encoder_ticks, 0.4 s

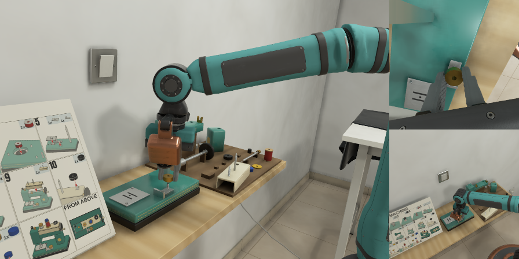R joints -37 -6 112 0 74 -89, 484 313 85, 0 0 -100, -81 -58 0, 25. Base. Camera -19 846 405, 61 -75 -27, -76 -65 7
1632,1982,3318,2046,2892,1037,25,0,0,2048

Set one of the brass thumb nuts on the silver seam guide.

1631,1985,3335,2046,2870,1037,14,0,0,2048
